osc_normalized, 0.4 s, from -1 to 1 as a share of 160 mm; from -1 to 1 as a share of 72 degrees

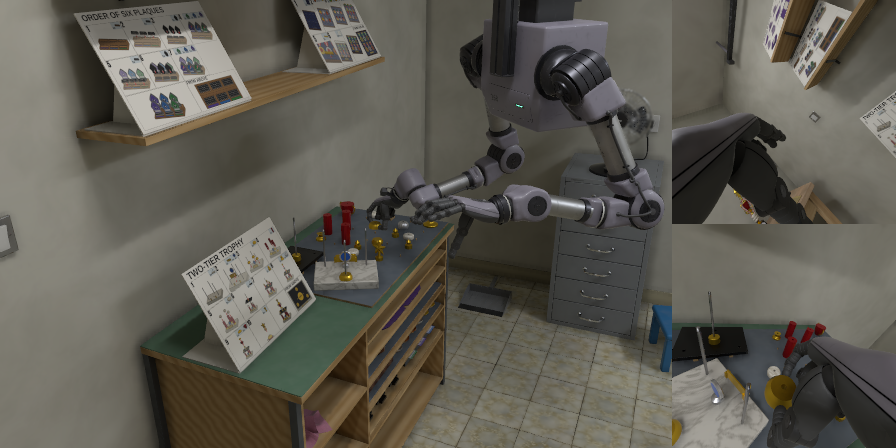R 308 -397 163, 32 1 -95, 8 -100 1, 23, tips 15 21 109, 23 73 109, 5 45 63, -12 42 56, -28 39 51. L 420 285 427, 76 4 -65, -65 20 -73, 96, tips 15 12 123, 26 -105 124, 5 -106 125, -16 -106 122, -40 -102 103. Base. Camera 964 1413 975, -25 -89 -38, -96 29 -4

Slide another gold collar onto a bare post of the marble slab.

[0.222, 0.081, 0.070, -0.027, -0.002, -0.130, 0.84, 0.000, 0.000, 0.000, 0.000, 0.000, 0.000, 0.000, 0.000, 0.000, 0.000, 0.000, 0.000, 0.000, 0.000, 0.000, 0.000, 0.000, 0.000, 0.000, 0.000, 0.000, -1.00, 0.000, 0.000, 0.000, 0.000, 0.000, 0.000, 0.000, 0.000, 0.000, 0.000, 0.000, 0.000, 0.000, 0.000, 0.000, 0.000, 0.000, 0.000]
